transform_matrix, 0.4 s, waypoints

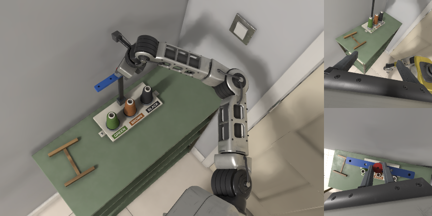R 491 -486 280, 42 -5 -91, -11 -99 0, 25. L 409 73 278, -5 -79 -62, -100 3 4, 110. Camera 270 7 1179, 4 -41 -91, -94 -31 10
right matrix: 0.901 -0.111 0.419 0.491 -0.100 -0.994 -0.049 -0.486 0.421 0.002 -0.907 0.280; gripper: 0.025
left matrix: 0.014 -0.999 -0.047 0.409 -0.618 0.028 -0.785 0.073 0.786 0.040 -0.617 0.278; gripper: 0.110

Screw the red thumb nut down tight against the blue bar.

right matrix: 0.486 -0.844 0.229 0.493 -0.762 -0.537 -0.362 -0.486 0.428 0.001 -0.904 0.280; gripper: 0.016
